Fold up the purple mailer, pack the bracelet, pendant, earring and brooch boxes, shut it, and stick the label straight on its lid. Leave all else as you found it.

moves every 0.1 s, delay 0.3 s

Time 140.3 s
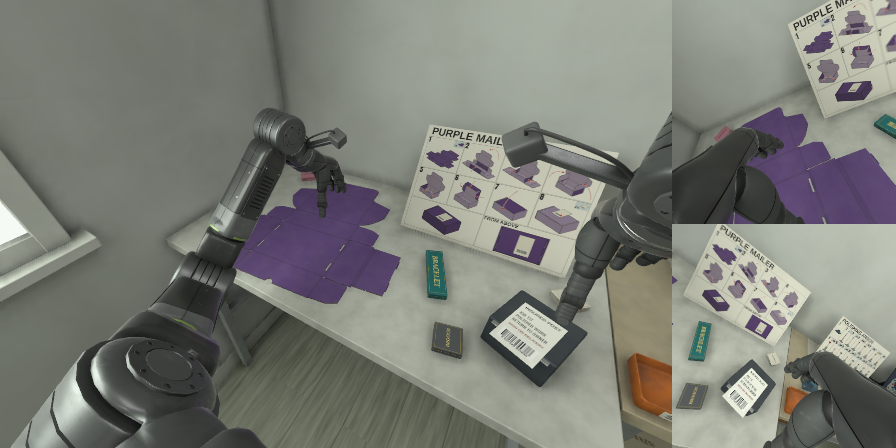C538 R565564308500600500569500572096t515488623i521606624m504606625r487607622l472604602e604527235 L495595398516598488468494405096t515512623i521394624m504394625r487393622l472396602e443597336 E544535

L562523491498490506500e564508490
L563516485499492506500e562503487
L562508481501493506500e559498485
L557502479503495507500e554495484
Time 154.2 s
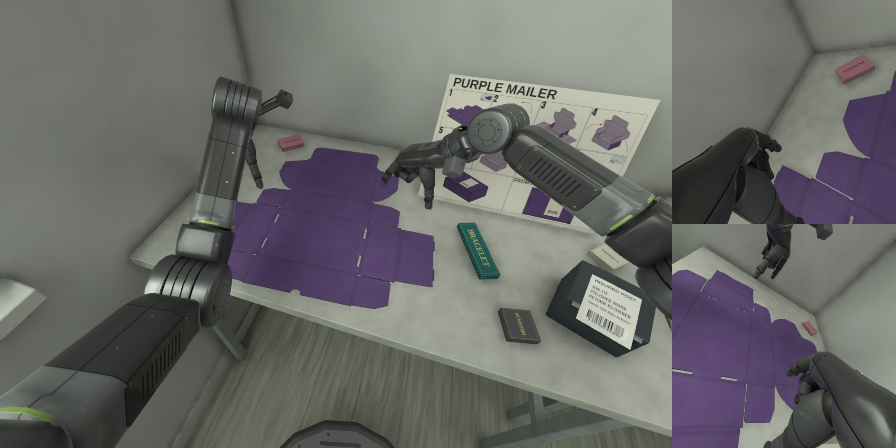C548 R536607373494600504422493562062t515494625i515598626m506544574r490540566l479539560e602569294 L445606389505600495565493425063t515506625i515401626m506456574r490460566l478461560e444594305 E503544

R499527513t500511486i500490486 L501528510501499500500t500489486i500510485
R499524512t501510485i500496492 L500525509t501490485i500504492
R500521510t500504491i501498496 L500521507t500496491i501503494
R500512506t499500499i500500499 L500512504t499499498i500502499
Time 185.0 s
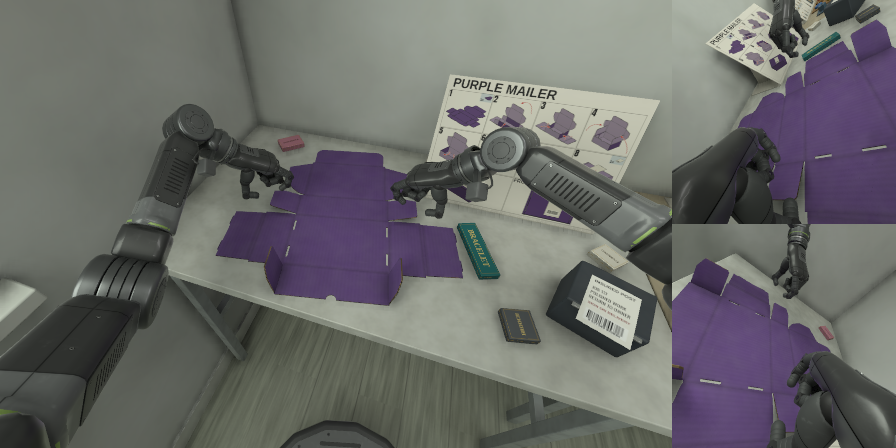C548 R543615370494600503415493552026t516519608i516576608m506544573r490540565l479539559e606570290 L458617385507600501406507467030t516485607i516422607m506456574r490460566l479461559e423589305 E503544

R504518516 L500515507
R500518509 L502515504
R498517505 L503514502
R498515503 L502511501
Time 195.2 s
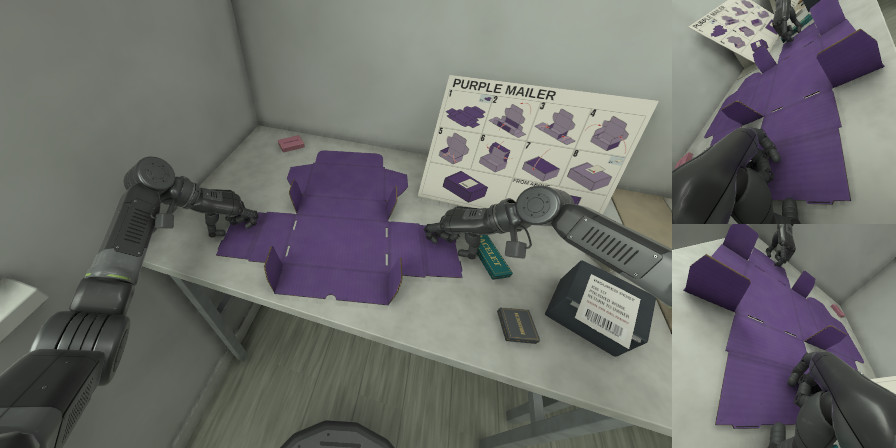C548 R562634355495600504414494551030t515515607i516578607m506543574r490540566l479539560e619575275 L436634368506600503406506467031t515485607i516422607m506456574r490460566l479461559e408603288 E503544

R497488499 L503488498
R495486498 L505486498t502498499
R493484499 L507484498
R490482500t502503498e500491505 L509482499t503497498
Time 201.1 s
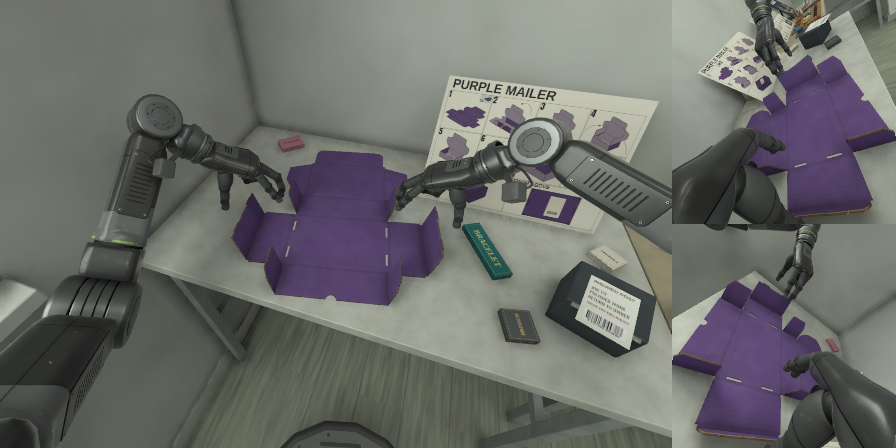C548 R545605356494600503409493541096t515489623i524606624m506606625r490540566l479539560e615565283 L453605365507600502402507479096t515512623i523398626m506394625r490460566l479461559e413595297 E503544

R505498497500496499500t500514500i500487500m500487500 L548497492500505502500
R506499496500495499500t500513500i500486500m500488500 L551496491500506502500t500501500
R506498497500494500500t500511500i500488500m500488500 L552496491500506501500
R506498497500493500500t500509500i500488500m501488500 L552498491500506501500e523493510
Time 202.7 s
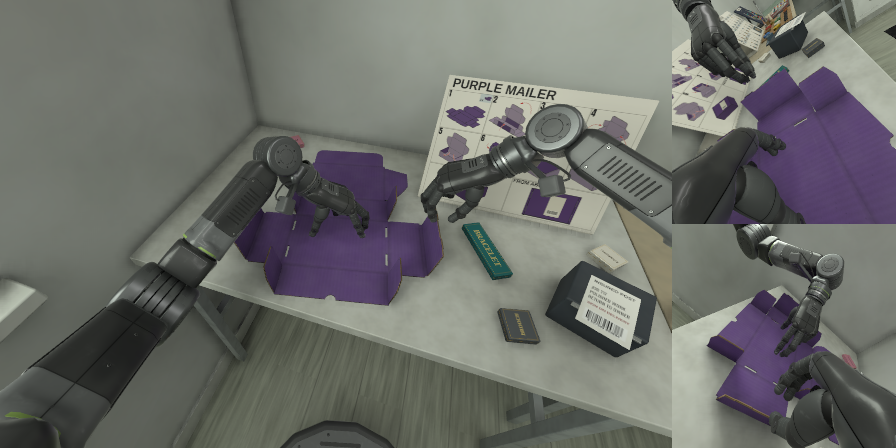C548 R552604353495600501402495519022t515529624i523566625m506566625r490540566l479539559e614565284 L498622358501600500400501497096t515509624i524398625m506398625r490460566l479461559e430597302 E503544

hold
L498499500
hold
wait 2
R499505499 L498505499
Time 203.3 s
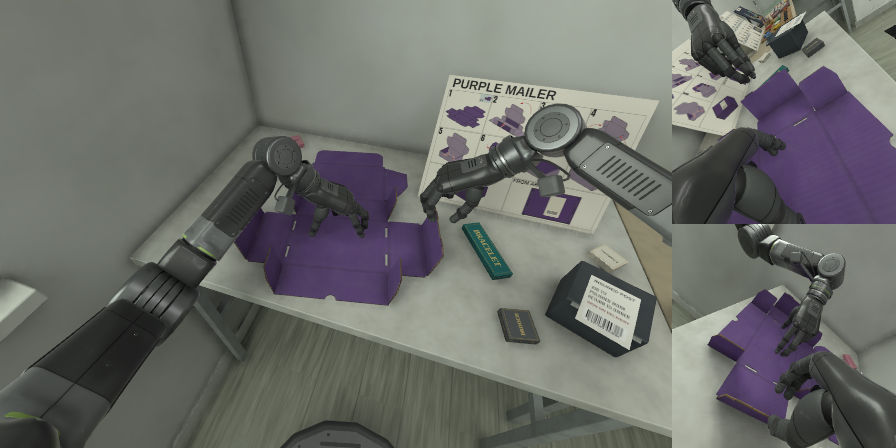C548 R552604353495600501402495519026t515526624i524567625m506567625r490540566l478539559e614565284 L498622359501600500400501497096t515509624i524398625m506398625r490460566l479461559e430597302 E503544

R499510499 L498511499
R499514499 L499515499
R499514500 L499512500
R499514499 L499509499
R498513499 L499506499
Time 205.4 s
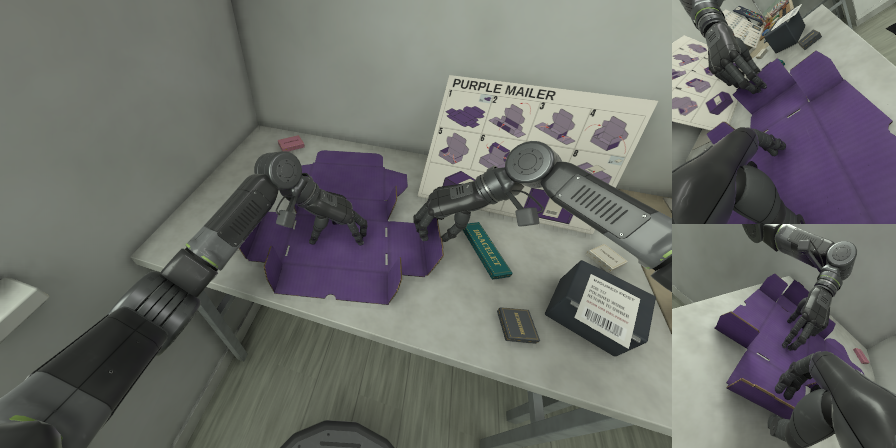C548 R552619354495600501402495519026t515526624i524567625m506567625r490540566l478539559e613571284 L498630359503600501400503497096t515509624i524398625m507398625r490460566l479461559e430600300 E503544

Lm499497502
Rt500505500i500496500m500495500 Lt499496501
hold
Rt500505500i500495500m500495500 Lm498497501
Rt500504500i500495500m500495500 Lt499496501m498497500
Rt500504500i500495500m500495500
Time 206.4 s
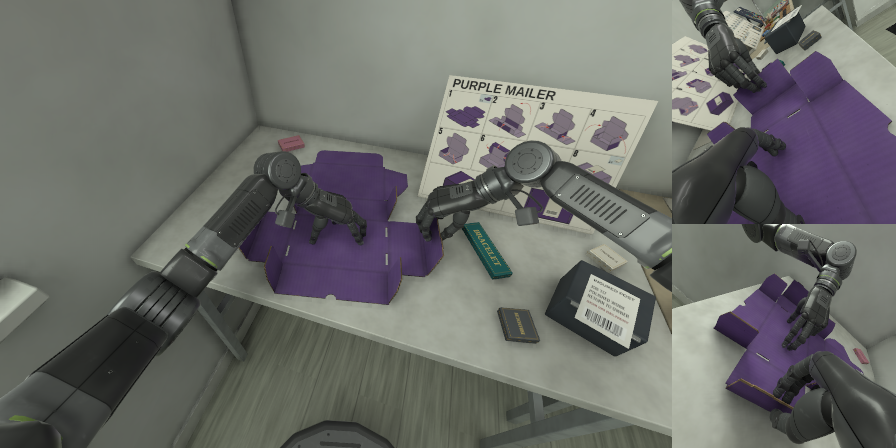C548 R551619354495600501402495519008t516534624i524558625m506558626r490540566l478539559e613571284 L498630359503600501400503497096t515509624i524398625m506398626r490460566l479461559e430600300 E503544

Ri500495500m500498500
Rt501512495i499495497m499494496r500500499l501500499 Lt499496501
Rt503525489i497490495m499489493r500500497l501500497 Lm499497500
Rt505533482i496486492m499484490 L500508499
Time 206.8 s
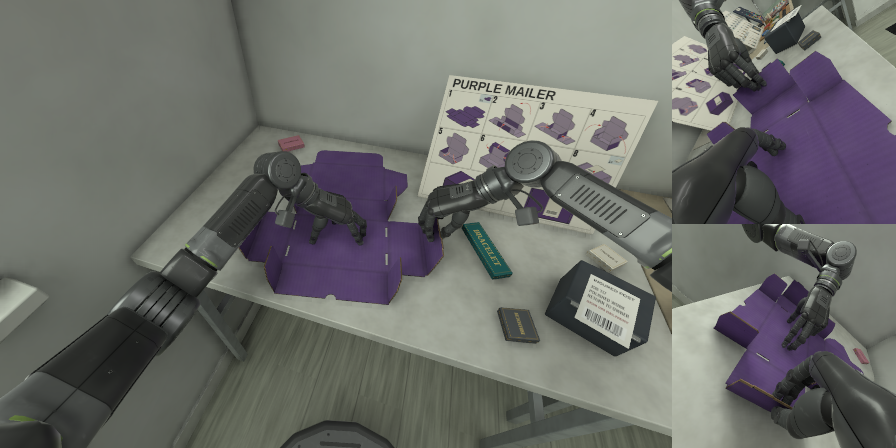C548 R551619354495600501402495519001t515537625i524553626m506553626r490540566l478539559e613571284 L498630359503600501400503497096t515509624i524398625m506398625r490460566l479461559e430600300 E503544

Rt505531484r500500497l501500497
R498497500t505531484i497485493m499483490r500500497
R495493501500501498500r500500497l500500498 Lt500495501
R491489501499501496500r500500497l500500498
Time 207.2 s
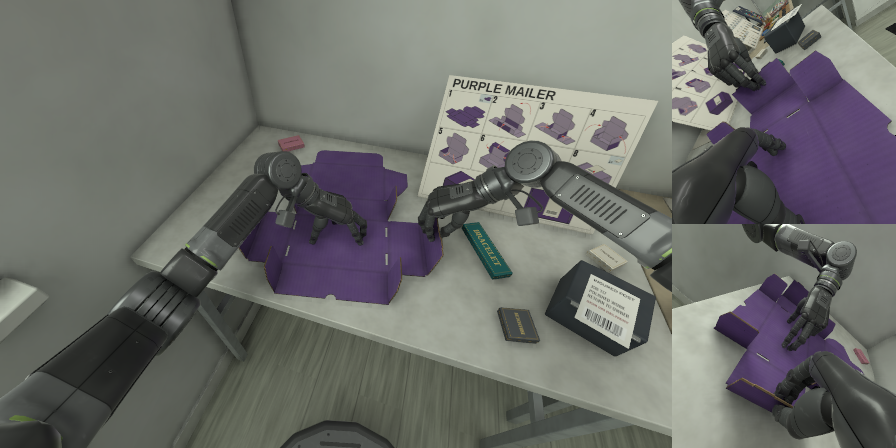C548 R551619354495600501402495519000t514540623i523552624m505553625r490540563l479539556e613571284 L498630359503600501400503497096t515509624i524398625m506397625r490460566l479461559e430600300 E503544

R489487501499500495500 L499508499
R488486501499500495500t505532483i493488494m499484491r500501497l500501498 Lm499498501
R486486501499500495500 Lm499499501
R486485501499500495500i493486493l500501498
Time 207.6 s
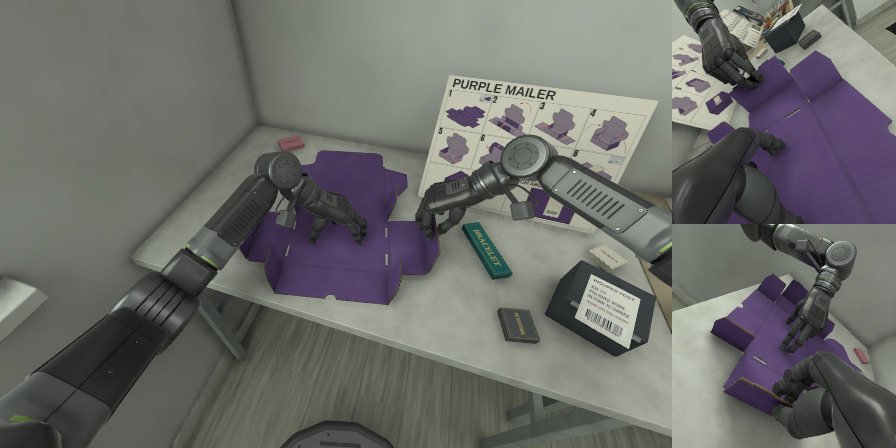C548 R549616354500600500402500520000t515539624i527550624m505552625r490540559l479539554e612569286 L498630359503600501400503497096t515509624i524398625m506397625r490460566l479461559e430600300 E503544

R485484501499500495500e491487512
R486485501499500495500t505530484r500501499l500501499 Lt499494502
R486486501499500495500
R488489501499500496500
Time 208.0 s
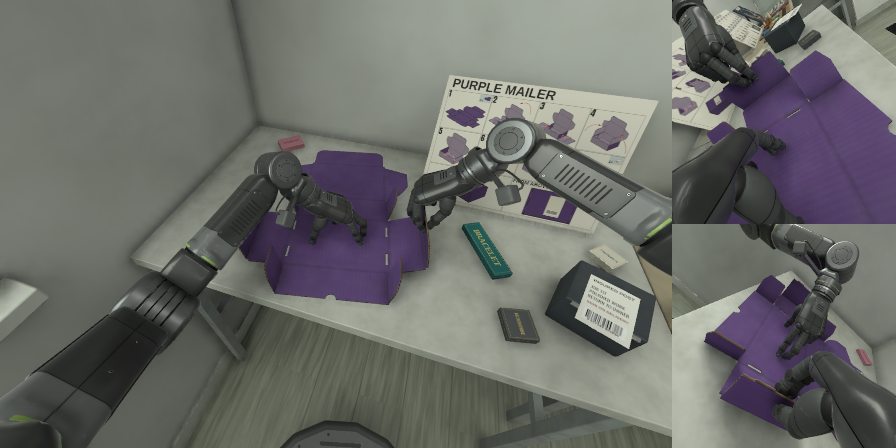C548 R544610355507600499402507520000t515541623i525551625m508553626r490540557l478540552e608565291 L498630359503600501400503497096t515509624i524398625m506397625r490460566l479461559e430600300 E503544

Rm497483489r499502499l500501500
R501500499500500500500 Lm499500501
R510507498501500503500 Lt499494501
R515511498501500506500
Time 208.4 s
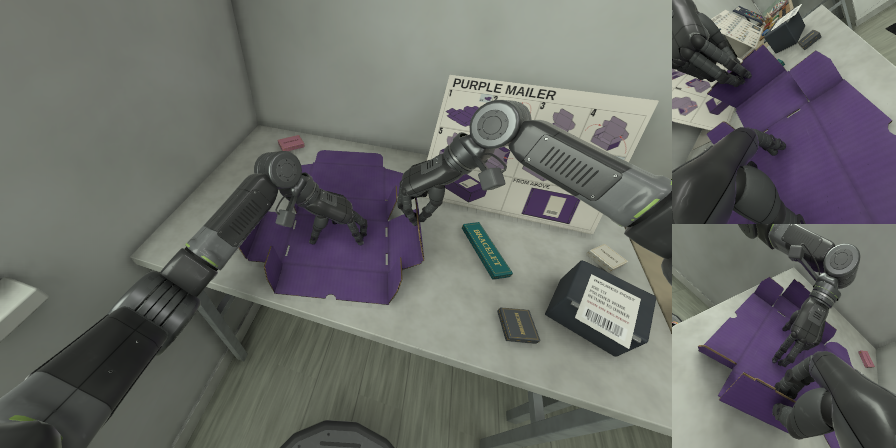C548 R539606355512599498403513520000t515541623i526552625m507553626r490542556l478541551e605562294 L498630359503600501400503497096t515509624i524398625m506397625r490460566l479461559e430600300 E503544

R516513498501500506500
R512509498501500505500 Lm500500502
R506505499
Rt506530485i494484492m498482489
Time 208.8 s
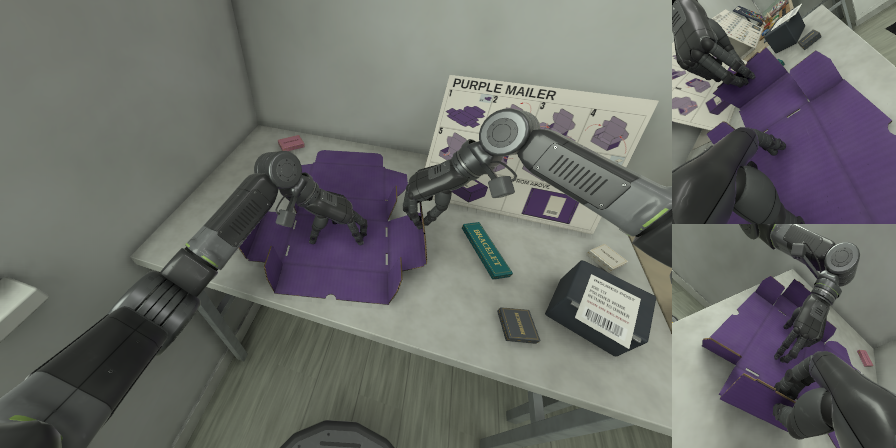C548 R544610354506600499402506520000t515541623i526551625m507553625r490543556l478542551e609565290 L498630359503600501400503497096t515509624i524398625m506397625r490460566l479461559e430600300 E503544

Lm499501501
Lt499493501
Rt505523489i498488494m499486492
Rt502508497i501496498m500495497 Lm499501500
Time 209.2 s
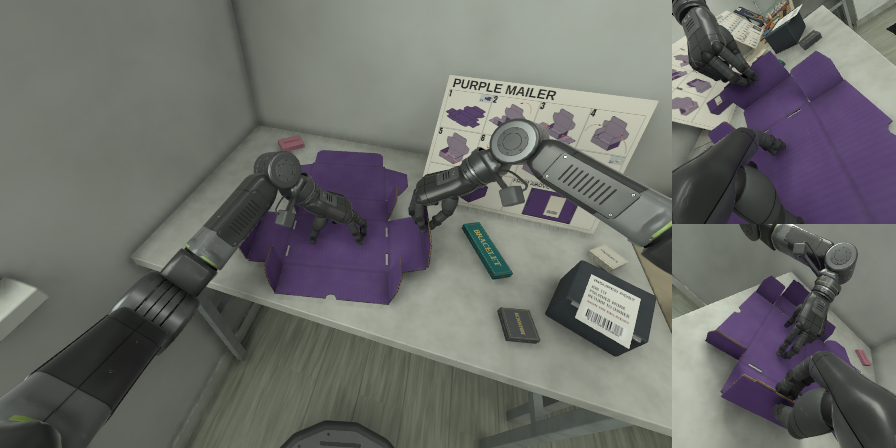C548 R546612354504600499402504520000t515541623i522552625m506553625r490543556l478542551e610566289 L498630360503600501400503497096t515509624i524398625m507397626r490460566l479461559e430600300 E503544

Rt501500500i501501500m501500500 Lt499495501
Rt501499500i501502500m503501500
Rt501499500i500502500m501502500
Rt500499499i500502500m501502499 Lt499495501m500502501
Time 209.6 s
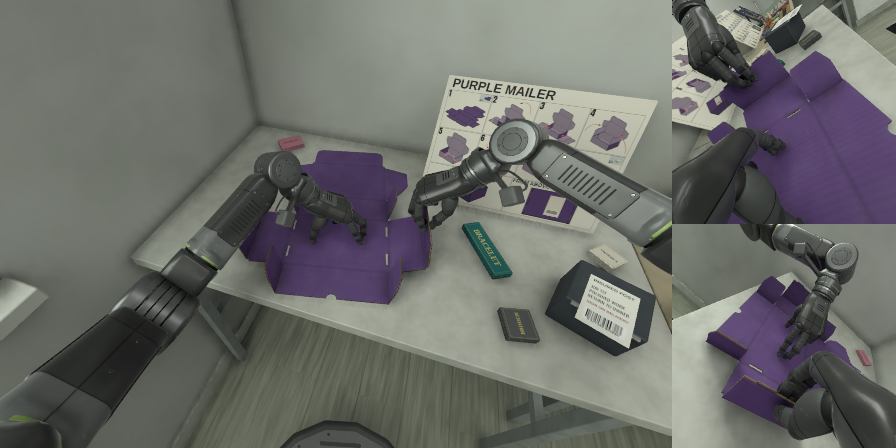C548 R546612354504600499402504520000t514539623i522553625m505554626r490543556l478542551e610566289 L498630359503600501400503497096t515509624i524398625m506397625r490460566l479461559e430600300 E503544

Rt500495500i500506501m500507500r500499501l500499501
Rt500488501i501511501m500511500r500499502l500500503
Ri501510500r500498506l500499504
Ri501507500r500499504l501498506
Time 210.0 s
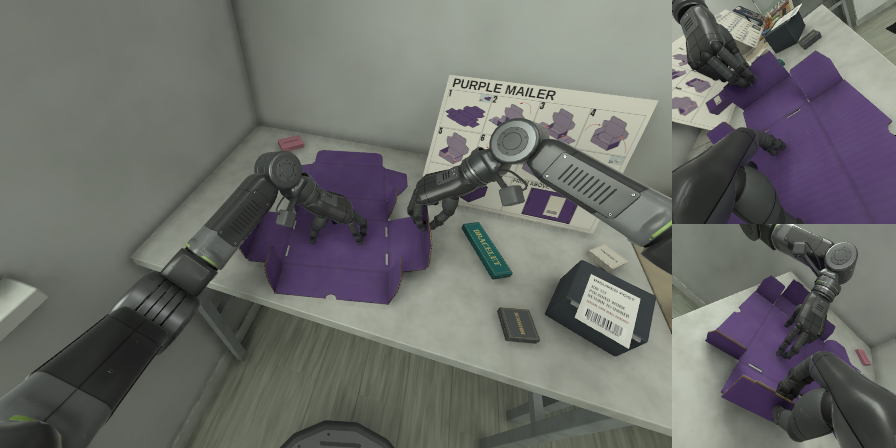C548 R546612354504600499402504520006t514536623i522556625m506558625r490543556l478542551e610566289 L498630359503600501400503497096t515509623i524398625m506397625r490460566l479461559e430600300 E503544

Rt501498500m500502500
Rr500500502l500500502
Rl500500502
Rr500500502
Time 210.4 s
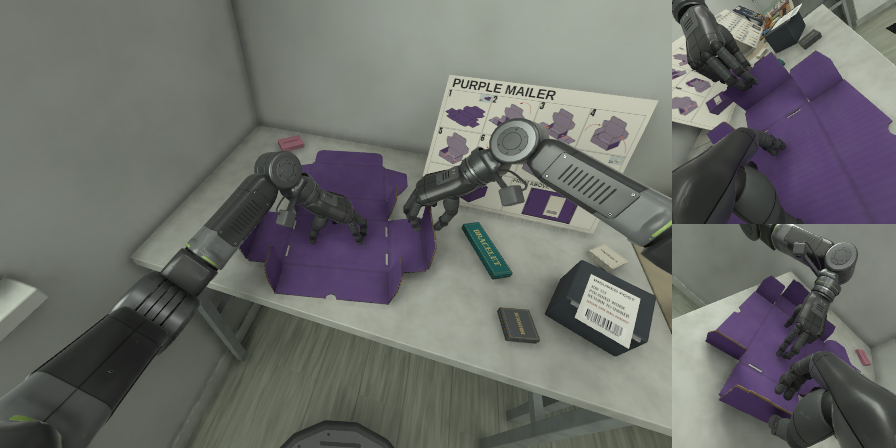C548 R546612354504600499402504520026t515526624i523567625m506567625r490541561l478540557e610566289 L498630359503600501400503497096t515509623i524398625m506397625r490460566l479461559e430600300 E503544

Rr500500502
Rr500500502l501499501
R500497500r500500502
R500490500l501500500 Lm500503502
R499481499
R497474496501499500500
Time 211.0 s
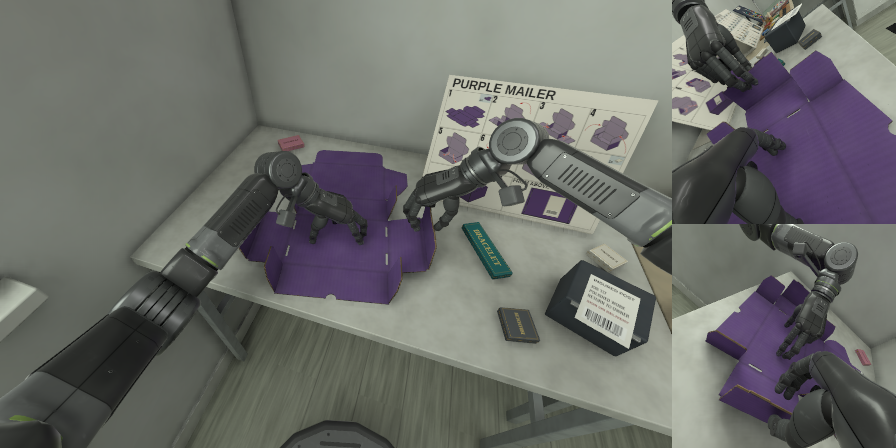C548 R546611354504600499402504520026t515526624i523567626m506567625r490541565l479539560e610566289 L498630359503600501400503497096t515509623i524398625m506397625r490460566l479461559e430600300 E503544

R494472492503499500500e506486497
R487480482508499500500 Lm500503501
R480492471513498500500
R475500463516497501500
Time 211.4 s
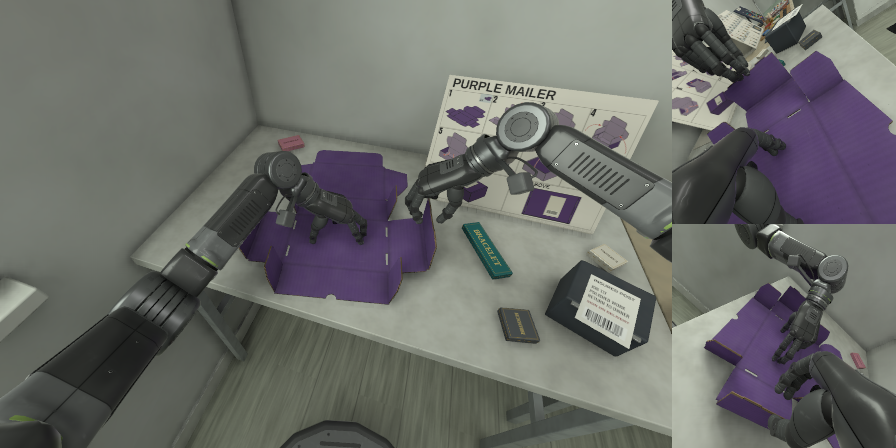C548 R545602353504600501402504519026t515526624i523567626m506567625r490541566l479539560e611562288 L498630359503600501400503497096t515509623i524398625m506398626r490460566l479461559e430600300 E503544

R472502461518497501500
R473504463517497501500
R476504467515497501500
R483509476510498501500
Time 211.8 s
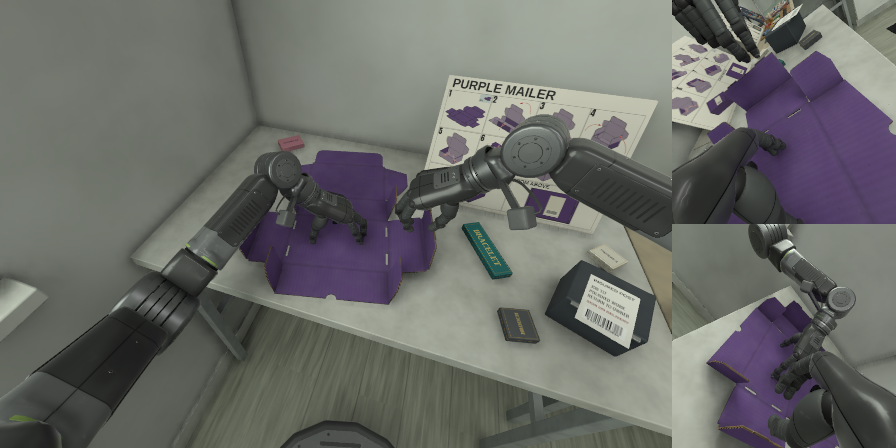C548 R535601340503597523401499516026t515526624i523567626m506567625r490541566l479539560e618562281 L498630360503600501400503497096t515509623i524398625m506398626r490460566l479461559e430600300 E503544

R490513486506499501500 Lm500503500
R496510495
hold
R499500501
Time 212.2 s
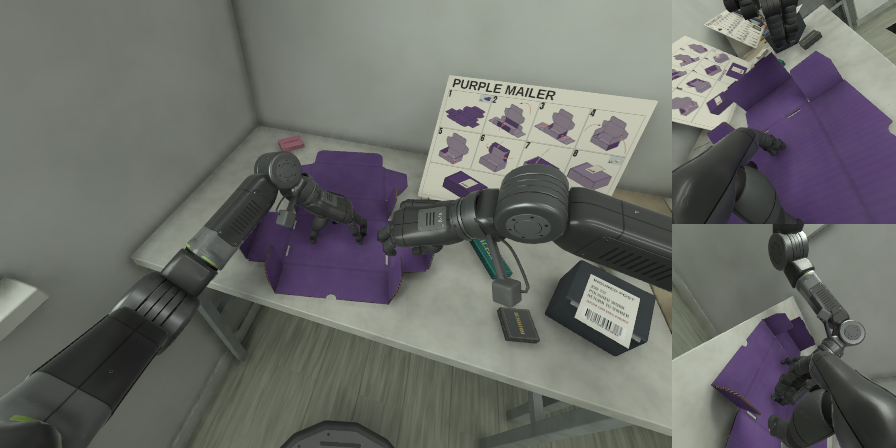C548 R528604330501592539401496513026t515526624i523567626m506567625r490541566l479539560e620565277 L498630360503600501400503496096t515509623i524398625m506398625r490460566l479461559e430600300 E503544

hold
Lt500495501
Lm500503502
hold
R500500501
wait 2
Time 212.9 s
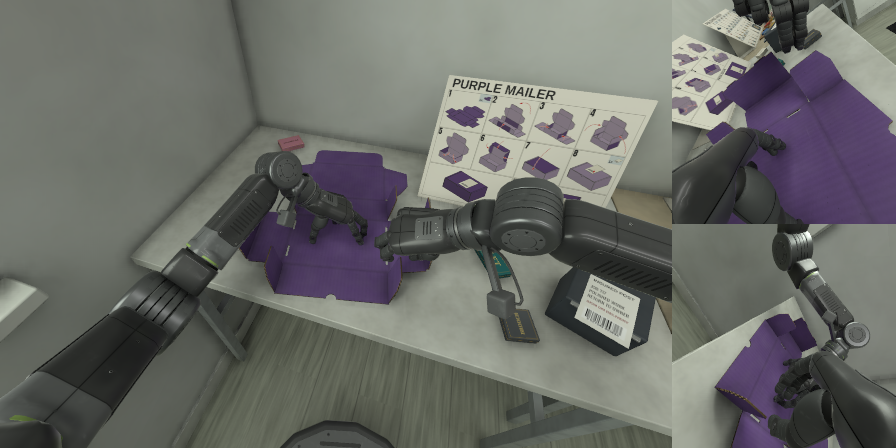C548 R528605330501592539401495513026t515526624i523567626m506567625r490541566l479539560e620566276 L498630360503600501400503497096t515509623i524398625m506398625r490460566l479461559e430600300 E503544

R499500500 Lm501503501
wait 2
R500505500
R500512500
R500515500
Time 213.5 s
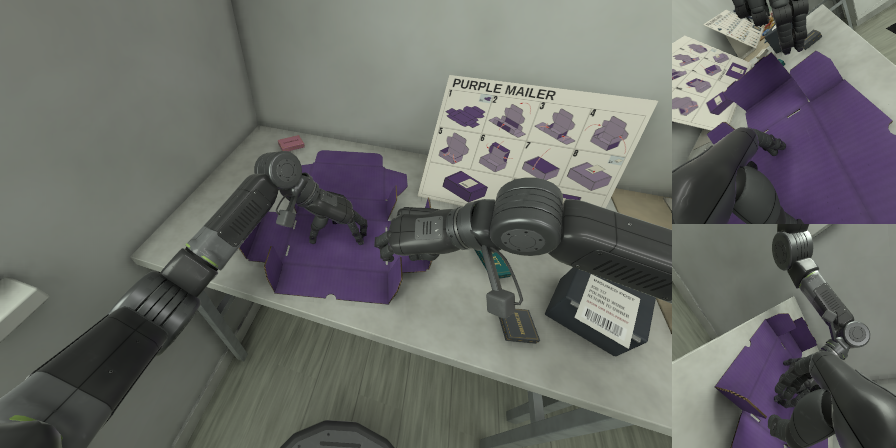C548 R528605330501592539401495513026t515526624i523567626m506567625r490541566l479539560e620566276 L498630360503600501400503496096t515509623i524398625m506398625r490460566l479461559e430600300 E503544

R500516500
R499515501 Lm500504501
R499515500
R500515500
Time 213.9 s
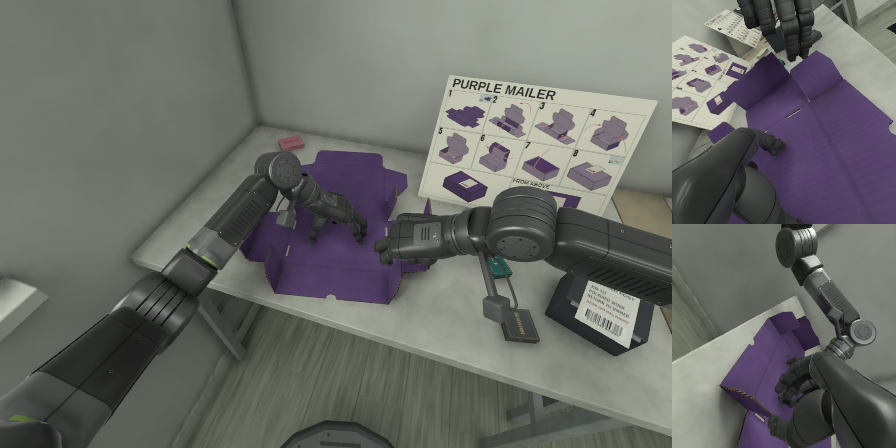C548 R528610330501592539401495513026t515526624i523567626m506567625r490541566l479539560e620569275 L498630360503600501400503496096t515509623i524398625m507398625r490460566l479461559e430600300 E503544

R500514500
R500509501
R499503500
Re501496501
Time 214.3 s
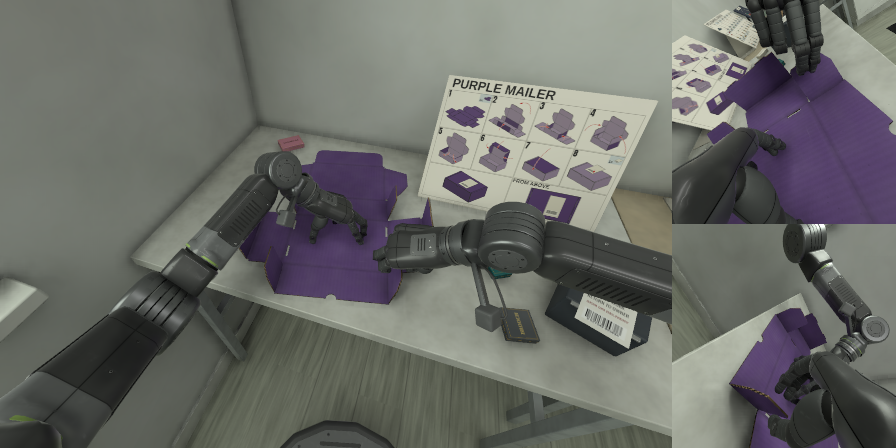C548 R528617330501592539401495513026t515526624i523567626m506567625r490541566l479539560e620572275 L498630360503600501400503496096t515509623i524398625m506398625r490460566l479461559e430600300 E503544

hold
hold
hold
Rt500504500i500495500m500495500
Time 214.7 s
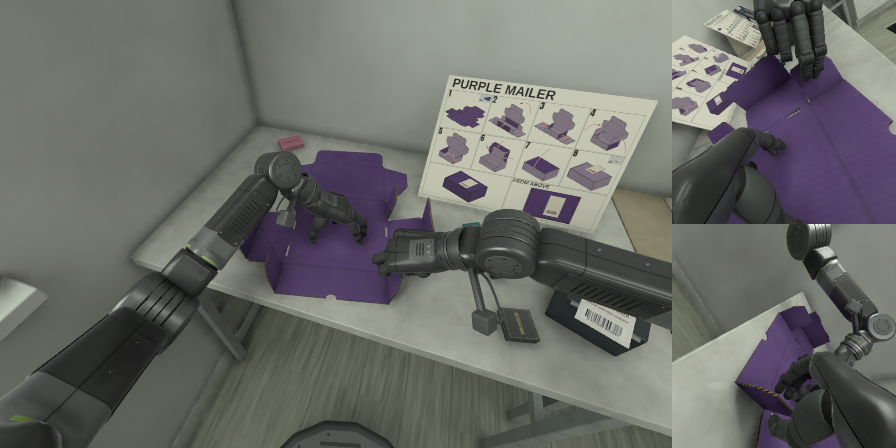C548 R528618330501592539401495513026t515526624i523567626m506567625r490541566l479539560e620571275 L498630360503600501400503497096t515509623i524398625m506398625r490460566l479461559e430600300 E503544

hold
Rt500504500i500494500m500495500
Rt500504500i500494500m500494500
Ri500494500m500495500
Rt500504500i500494500m500494500
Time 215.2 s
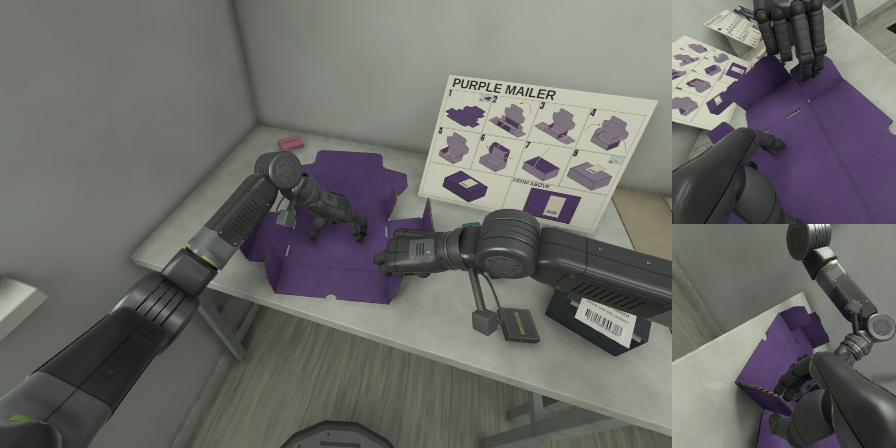C548 R528618330501592539401495513018t515530624i523563626m506563625r490541566l479539560e620571275 L498630360503600501400503497096t515509623i524398625m506398625r490460566l479461559e430600300 E503544

Rt500504500i500494500m500494500
Rt500504500i500494499m500494499
Rt500504500m500495499
Rt500501500i500499500m500499500
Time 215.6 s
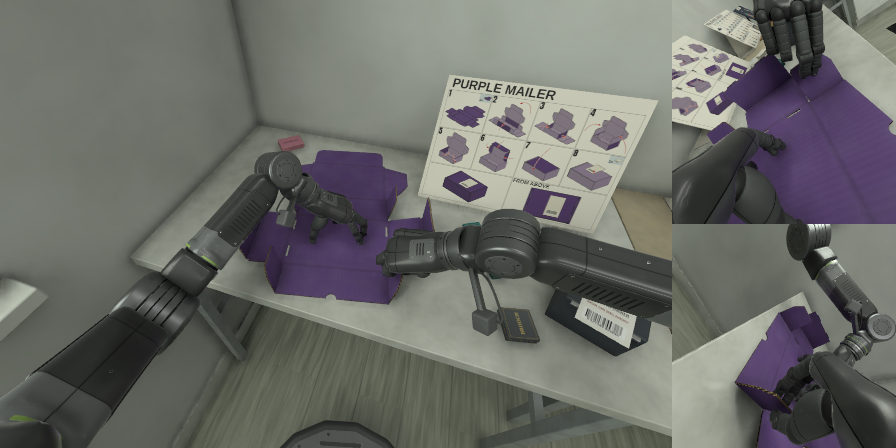C548 R528618330501592539401495513007t515534624i524556626m506556626r490541566l479539560e620571275 L498630360503600501400503497096t515509623i524398625m506398625r490460566l479461559e430600300 E503544

Rt501512495i498493497m499495497r500500499l500500499
Rt502525489i496487494m499489493r500500497l500500497
Rt504533483i495483491m499485490
Rt504531484i496483492m498486492r500500497l501500497
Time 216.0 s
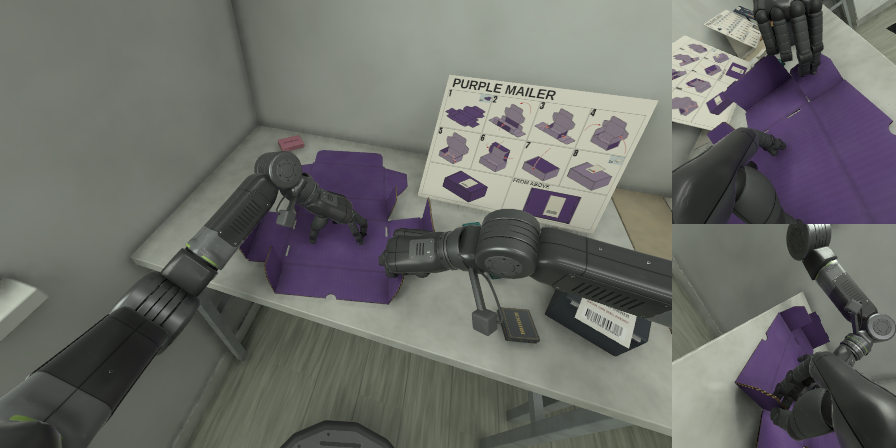C548 R528618330501592539401495513001t516536625i524553626m506552625r490541566l479539560e620571275 L498630360503600501400503497096t515509623i524398625m506398625r490460566l479461559e430600300 E503544

R499498503496500500500t504531484m498486492r500500497
R497496508489500501500l501501498
R495494513484500502500r500500497l500501498
R496495515482500502500
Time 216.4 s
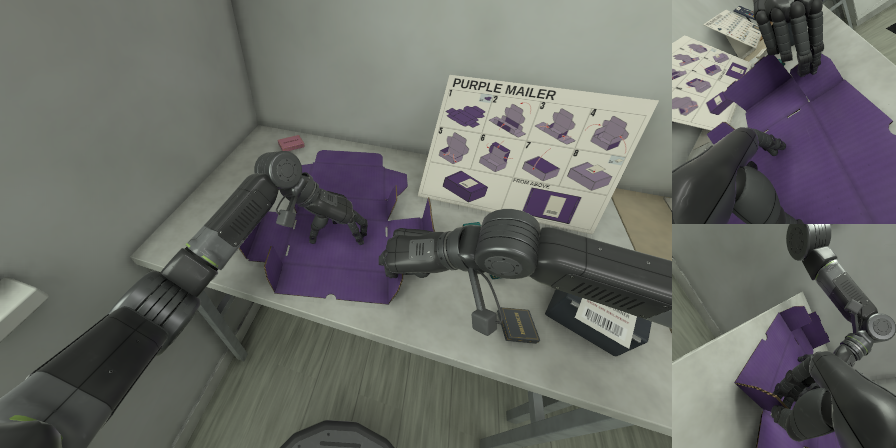C548 R528618331501592539401495513000t516538623i524551625m506550624r490541562l479539556e620571275 L498630360503600501400503497096t515509623i524398625m506398625r490460566l479461559e430600300 E503544

R498496515481500502500r500501497l500500498
R500497515481500501500
R501498516481500502500m499485491r500501498l500501498 Lm500504502
R501498516482500502500
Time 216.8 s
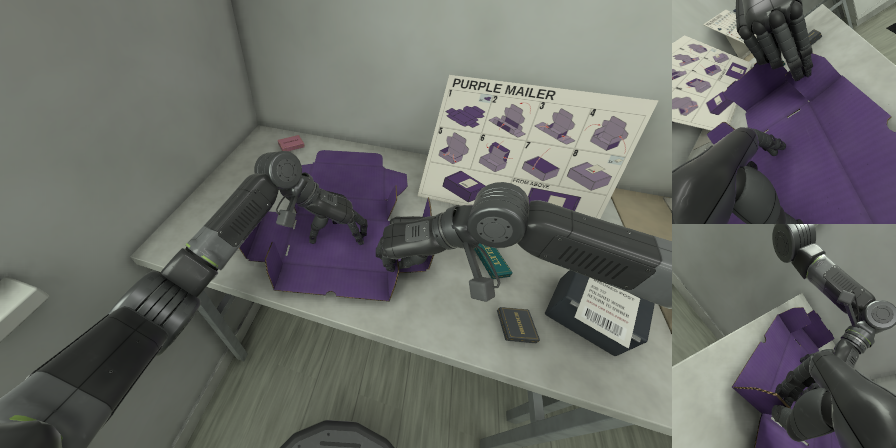C548 R526617334498599517401496514000t515539623i523551625m506551624r490541559l479540554e614569283 L498630360503600501400503496096t515509623i524398625m506398625r490460566l479461559e430600300 E503544

R502500516482500502500
R502501516481500502500r499501499l500501499
R501502516481501502500 Lt501495501m501504501
R501504516481501501500
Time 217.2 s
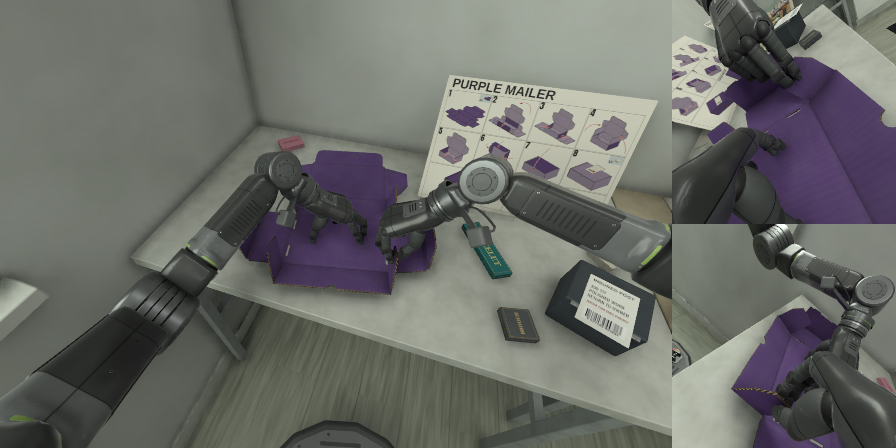C548 R527616339495599490401497514000t515539623i523551625m505551624r490542557l478541552e607570290 L498630360503600501400503497096t515509623i524398625m506398626r490460566l479461559e430600300 E503544

R501505515482500501500
R502507515482500502500
R502508514487500501500e472500515
R502510514496500500500
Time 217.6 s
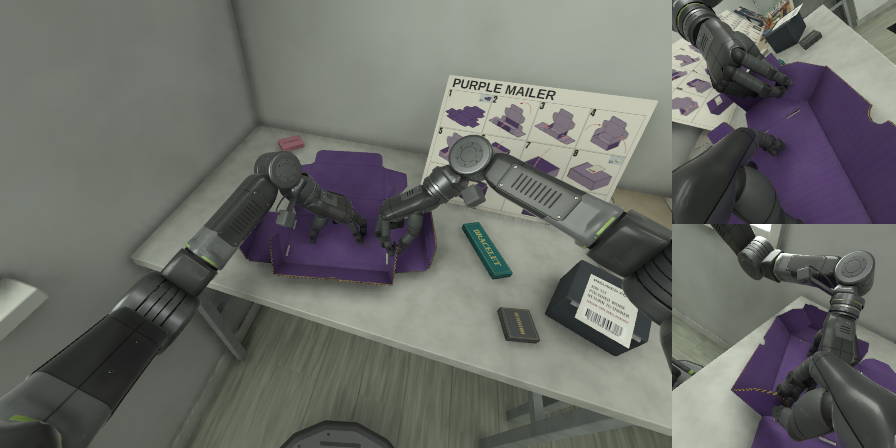C548 R527617344492593463401498515000t515539623i523551625m505551624r489542556l478542551e596572298 L498630360503600501400503496096t515509623i524398625m506397626r490460566l479461559e430600300 E503544

R501511513505500498500 Lm501504501
R502513512511501498500t503530485r500501500
R502515511513501498500 Lm501505500
R502516510513500498500
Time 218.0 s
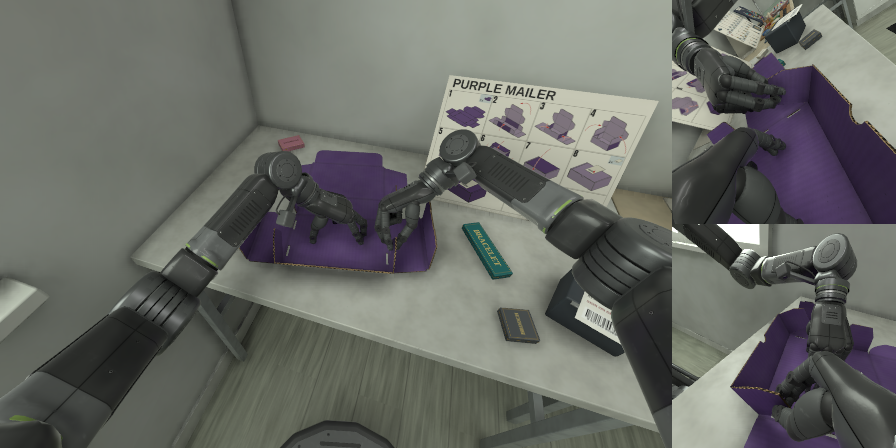C548 R528620349491587451401498515000t515539623i523551625m505551625r489542556l478542551e588572302 L498630360503600501400503497096t515509623i524398625m506397626r490460566l479461559e431600300 E503544

R502513506510500498500
R501508503
hold
hold
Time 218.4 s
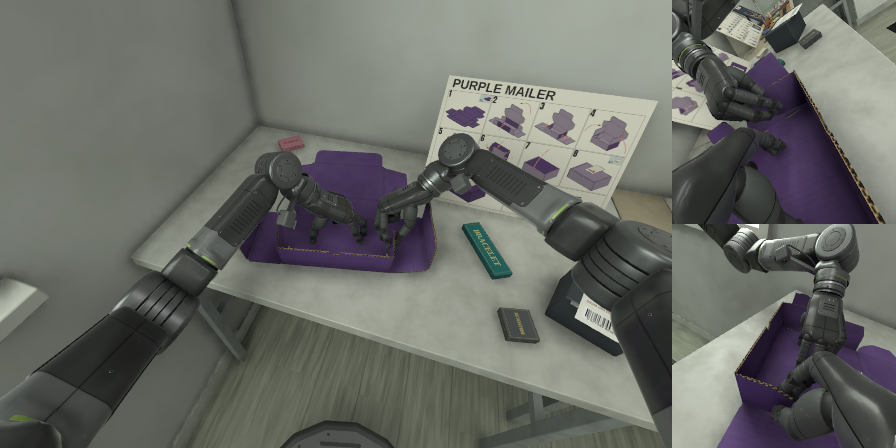C548 R528625353492594466401497515000t516539623i523551625m505551625r490543556l478542551e590574301 L498630360502600501400503496096t515509623i524398625m506397625r490460566l479461559e431600300 E503544

Lm501506502
Rt501523490i497487494m500488493
Rt500508498i499496499m500496498
Rt500499500i500501500m501500500 Lt500495501
Ri500502500m501502500
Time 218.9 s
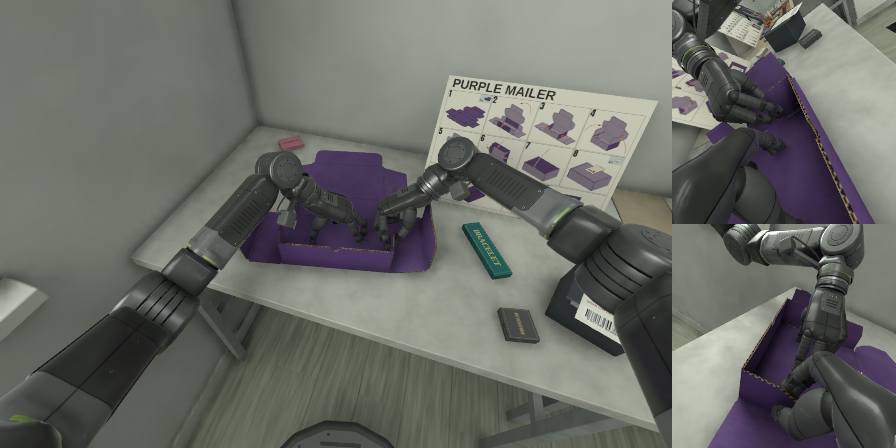C548 R528625354493594468401497515000t516539623i523551625m505551625r490543556l478542551e590574301 L498630360502600501400503496096t515509623i524398625m506397625r490460566l479461559e431600300 E503544

Rt500499500m500502500 Lm500506501
Rt500499500i500502500m500503500
Rt500495500i500508500m500508500r500499502l500499501
Rt499489500i500514500m501513500r500497503l501498503
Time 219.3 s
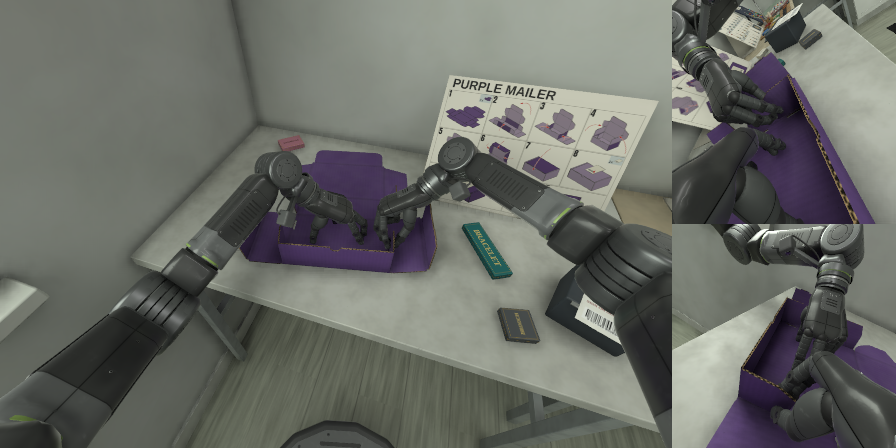C548 R528626354493595468401498515001t516537624i523553625m505553625r490543556l478542551e590574300 L498630360503600501400503496096t515509623i524398625m507397625r490460566l479461559e430600300 E503544

Rr501497505l501498506
Rt499495500r500499506l500500504 Lt499495501
Rl500500502
Rt500500501r500500502l500500502
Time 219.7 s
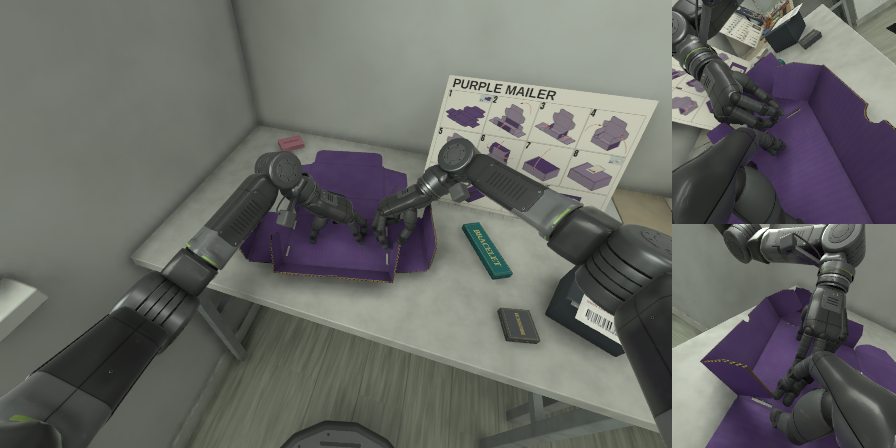C548 R528626354493595469401498515019t516529624i523563625m505563625r490541558l478540553e590574300 L498630360503600501400503497096t515509623i524398625m506397625r490460566l479461559e430600300 E503544

Rr500500502 Lm500506502
Rr500500502
Rr500500502l501500501 L498508498
R500499500
R500498500
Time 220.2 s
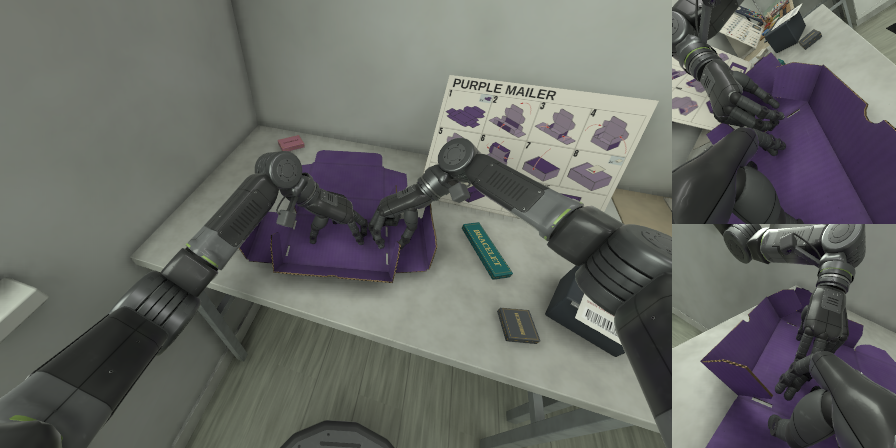C548 R528626354493595469401498515025t515526625i523567625m506567625r490540565l478540558e590574300 L498630359503600501400503497096t515509623i524398625m506398626r490460566l479461559e430600300 E503544

R500490500l500499501 Lm501506501
R499482499
R500474499
R500470500501500500500
R500468504502500500500e503482503
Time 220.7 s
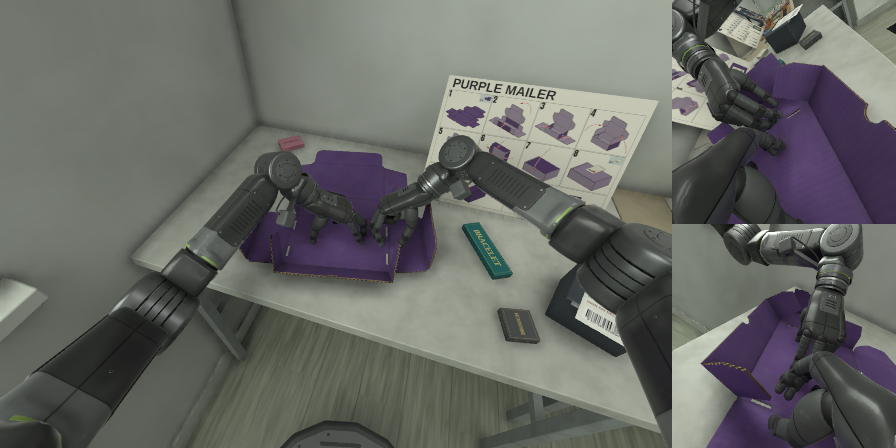C548 R528622354493595469401498515025t515527625i523567625m506567625r490540566l478539559e591572300 L498630360503600501400503496096t515509623i524398625m506398625r490460566l479461559e430600300 E503544

R501469509503500499500
R503474519507500499500
R504480529512500499500
R506487537515500498500 Lm500506501
